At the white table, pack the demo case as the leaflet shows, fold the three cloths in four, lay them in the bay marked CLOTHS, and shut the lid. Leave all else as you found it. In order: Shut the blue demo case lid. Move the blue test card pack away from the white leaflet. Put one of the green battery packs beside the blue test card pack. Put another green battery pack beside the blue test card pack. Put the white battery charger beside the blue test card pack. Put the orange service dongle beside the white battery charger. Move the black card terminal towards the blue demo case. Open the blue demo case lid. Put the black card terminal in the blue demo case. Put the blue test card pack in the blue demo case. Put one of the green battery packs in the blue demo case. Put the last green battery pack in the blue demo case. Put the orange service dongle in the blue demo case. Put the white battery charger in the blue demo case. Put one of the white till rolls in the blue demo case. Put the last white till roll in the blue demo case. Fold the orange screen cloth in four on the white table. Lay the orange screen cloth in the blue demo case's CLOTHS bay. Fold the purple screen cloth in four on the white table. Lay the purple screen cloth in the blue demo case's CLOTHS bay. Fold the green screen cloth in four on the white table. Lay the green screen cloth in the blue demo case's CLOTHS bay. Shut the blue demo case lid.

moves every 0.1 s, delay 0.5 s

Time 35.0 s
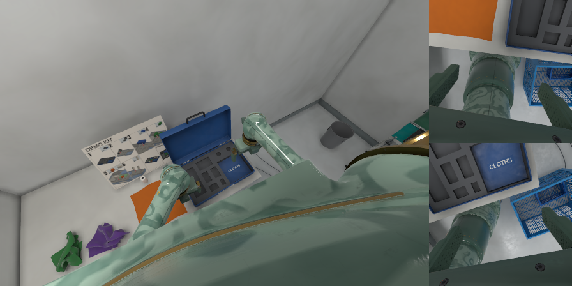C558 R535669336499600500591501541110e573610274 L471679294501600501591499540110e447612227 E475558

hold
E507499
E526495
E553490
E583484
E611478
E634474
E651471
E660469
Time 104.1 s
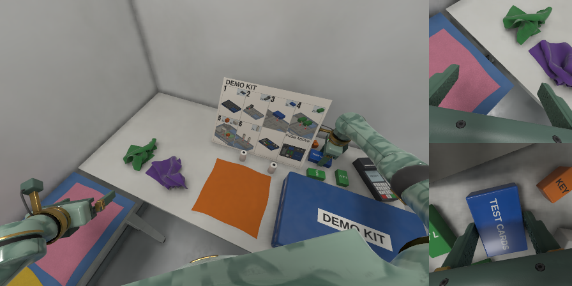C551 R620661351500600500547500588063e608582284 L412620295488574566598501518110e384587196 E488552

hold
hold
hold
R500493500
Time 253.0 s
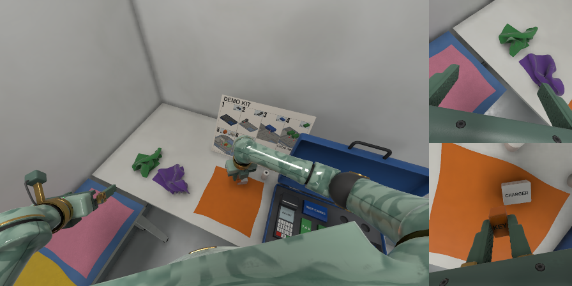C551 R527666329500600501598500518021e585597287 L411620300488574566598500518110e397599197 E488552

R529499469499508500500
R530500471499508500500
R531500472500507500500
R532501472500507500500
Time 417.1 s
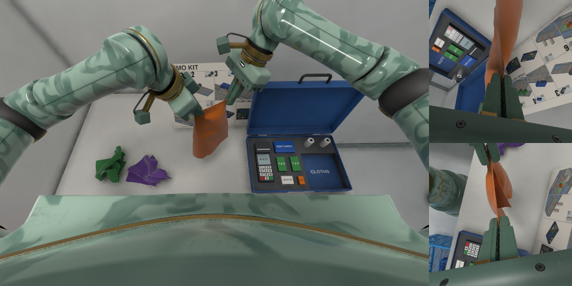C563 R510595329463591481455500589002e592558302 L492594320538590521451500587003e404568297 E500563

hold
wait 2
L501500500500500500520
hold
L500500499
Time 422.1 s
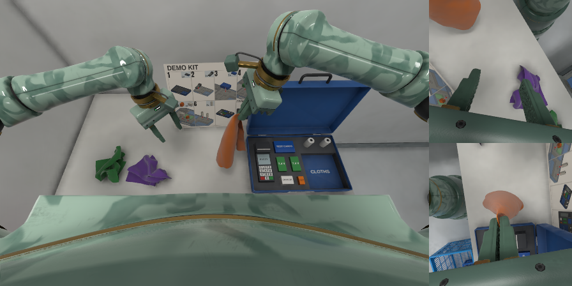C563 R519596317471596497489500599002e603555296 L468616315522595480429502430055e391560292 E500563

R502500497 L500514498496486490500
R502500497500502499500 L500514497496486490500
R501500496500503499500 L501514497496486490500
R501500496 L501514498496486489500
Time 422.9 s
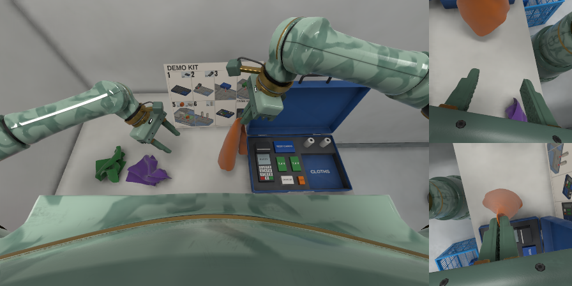C563 R520597314473596499497500600002e604553296 L468628313556581482467502406058e383569277 E500563

L503509499499493491500
L503505500500495494500
hold
L500501499
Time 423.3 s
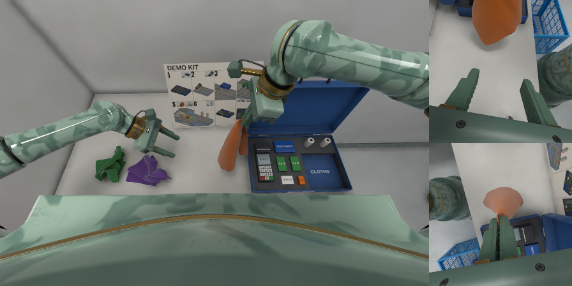C563 R521597313474597500500500600002e605553295 L468634313572569491487500401058e381574269 E500563

hold
hold
L500499500
hold
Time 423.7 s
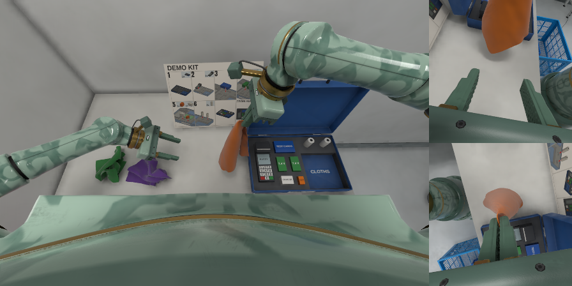C563 R521597313474597500500500600002e605553295 L470638313582558499499500400058e381579262 E500563

hold
hold
hold
hold
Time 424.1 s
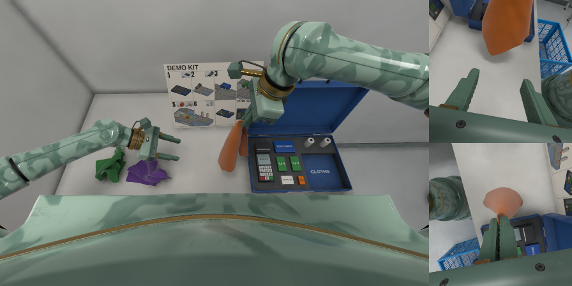C563 R521597313474597500500500600002e605553295 L470639313582557500500500400058e381579262 E500563

hold
hold
hold
hold
R500500499500497500500
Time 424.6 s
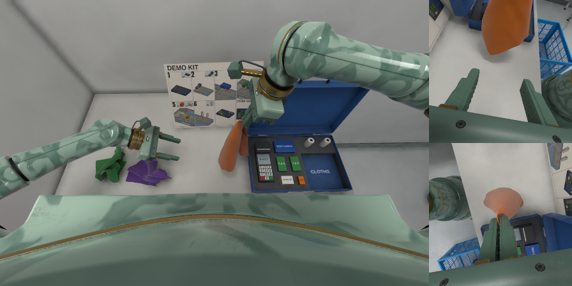C563 R521597313474597500500500600002e605553295 L470639313582557500500500400058e381579262 E500563

R500500499500494500500
R500499499500490500500
R500499499501486499500
R500500498500483499500
R500500498500482500500
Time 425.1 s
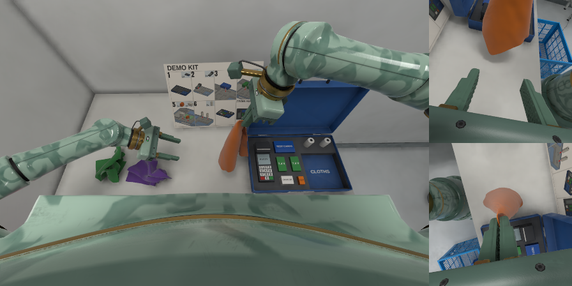C563 R521597313474597500499500600002e605553295 L470639313582557500500500400058e381579262 E500563

R500500499500482500500
R501500499500481500500
R500499498500481500500
R500500498500481500500e493504503
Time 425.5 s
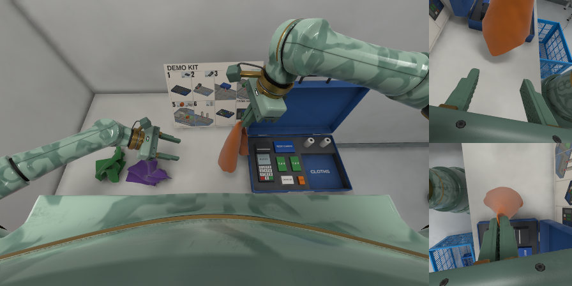C563 R521597312475597496485500599002e605554296 L470639313582557500500500400058e381579262 E500563

R500500498500481500500
R500500498500482500500
R500499499500482499500
R500499499500482499500
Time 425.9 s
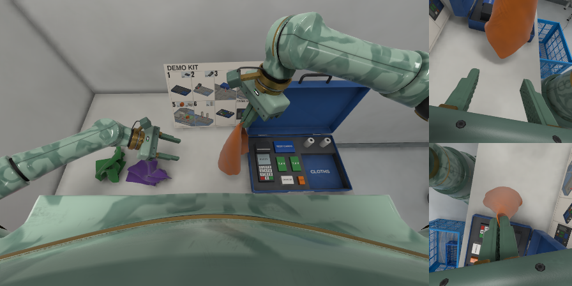C563 R521597312477597489457500591002e603554297 L470639313582557500500500400058e381579262 E500563

R500500498500481500500
R500500498500481500500
R500500498500482500500
R500499498500482500500
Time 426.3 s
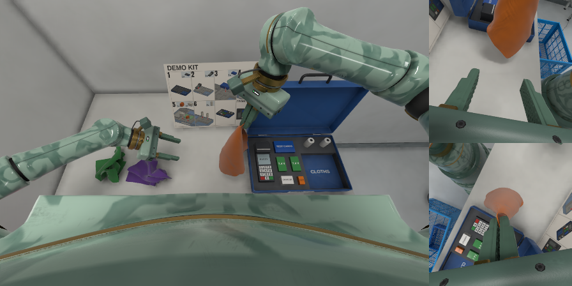C563 R521597311481597482431500572002e600555298 L470639313582557500500500400058e381579262 E500563

R501499499500482500500
R500500499500482500500e491503503
R500500498500481500500
R500500498500481500500
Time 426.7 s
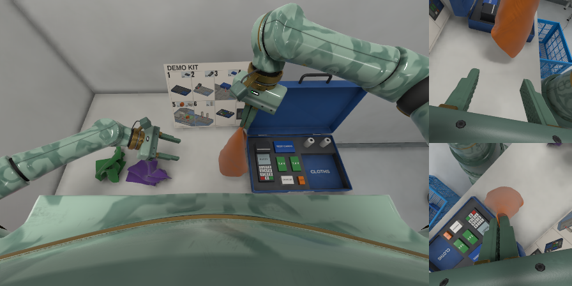C563 R521597310487597477413500549002e597555300 L470639313582557500500500400058e381579262 E500563

R500500498500482500500
R500499499501482500500
R500499498500481500500
R500500498500481499500
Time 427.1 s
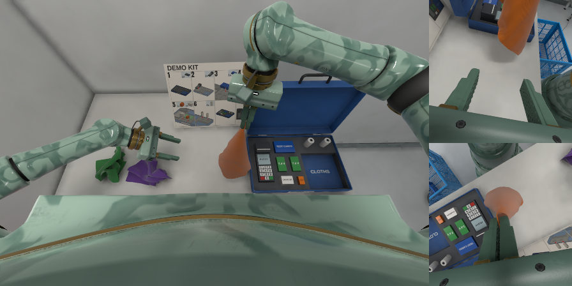C563 R521597310494597475403500523002e593556302 L470639313582557500500500400058e381579262 E500563

R500500499500482499500
R500499499500482500500
R500499498500482500500
R500500498500481500500e495495503
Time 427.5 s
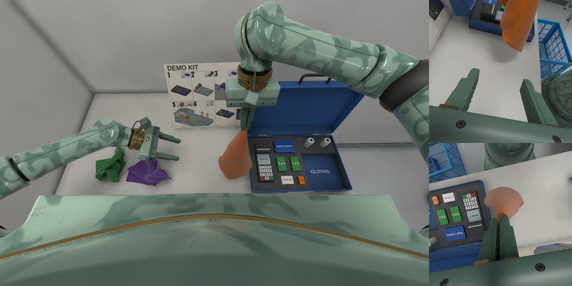C563 R521597309501597474400500494002e590556303 L470639313582557500500500400058e381579262 E500563

R500500498500481500500
R500499498500482500500e495491504
R500499499500482500500
R500499499500482500500e496494503
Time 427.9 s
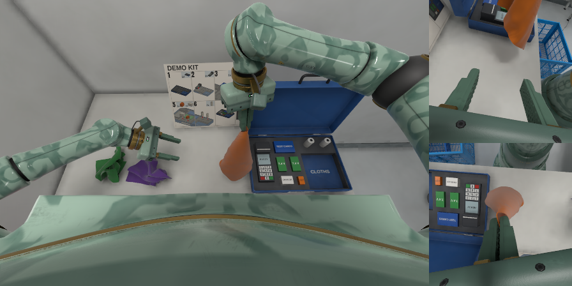C563 R521597309509597476406500466002e586555305 L470639313582557500500500400058e381579262 E500563

R500500498500481500500e496493503
R500500498500481500500
R500499498500482500500e496494502
R500499498500482500500
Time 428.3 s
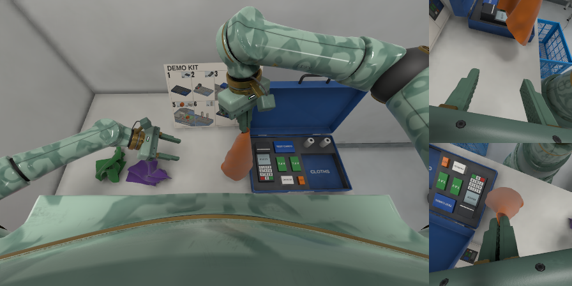C563 R521597308515597479419500441002e584552307 L470639313582557500500500400058e381579262 E500563

R500500498500481500500e497495502
R500500498500481500500e497493502
R500499499500482500500
R500499499500482500500
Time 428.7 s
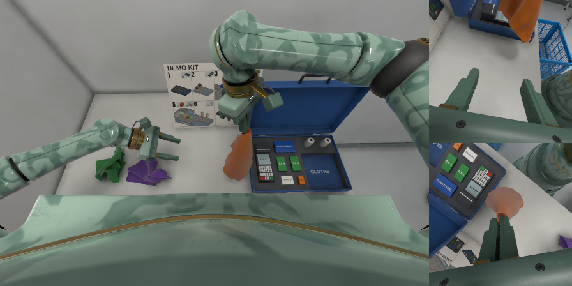C563 R521597308521597484440500420002e582550308 L470639313582557500500500400058e381579262 E500563

R500500498500481500500e498497501
R500500498500482500500
R500499498500483500500
R500499499500484500500
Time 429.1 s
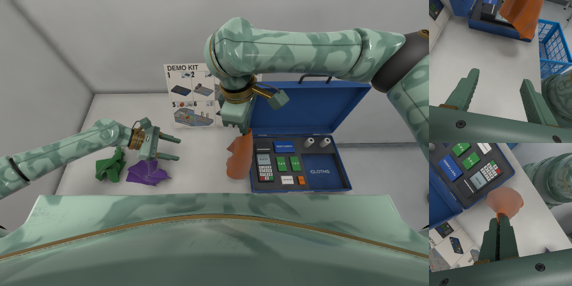C563 R521598307524597490461500408002e580547309 L470639313582557500500500400058e381579262 E500563

R500500499500488500500e499498501
R500500499500493500500
R500499500500496500500
hold
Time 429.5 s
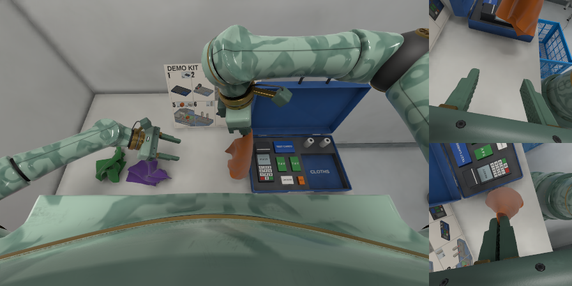C563 R521598307526597498492500400002e580547309 L470639313582557500500500400058e381579262 E500563

hold
hold
hold
hold
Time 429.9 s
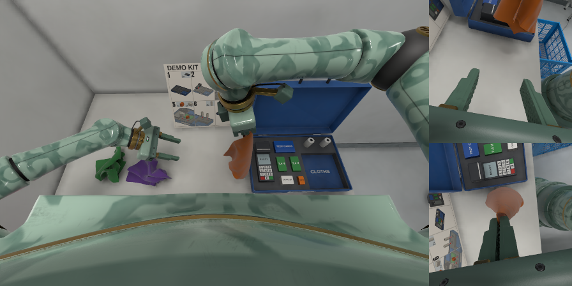C563 R521597306525597502508500400002e579546309 L470639313582557500500500400058e381579262 E500563

hold
hold
hold
hold
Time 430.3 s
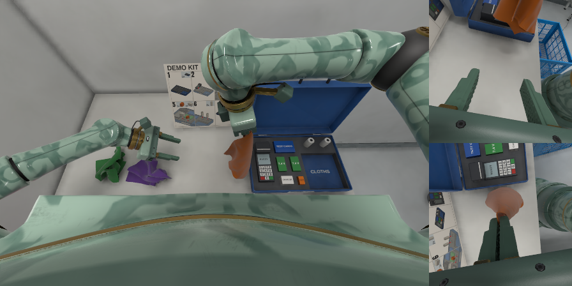C563 R521597306526597502509500400002e579547309 L470639313582557500500500400058e381579262 E500563

hold
hold
hold
hold
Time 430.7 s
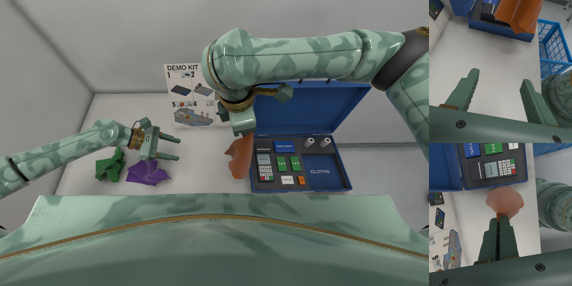C563 R521597306526597502509500400002e579547309 L470639313582557500500500400058e381579262 E500563

hold
hold
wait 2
L506499500500501498500
L514498500500502496493
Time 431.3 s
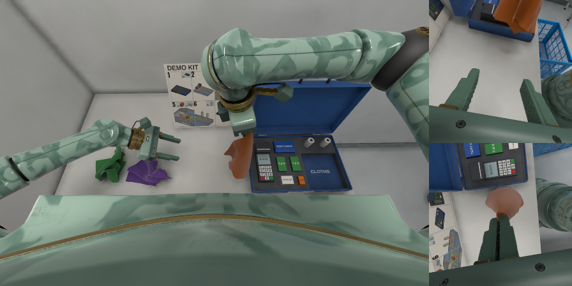C563 R521597306526597502509500400002e579547309 L470639313582557500500500400058e381579262 E500563

L526498500500503492500
L535497501500504489490
L540496501500505488500
L540497500499504488496
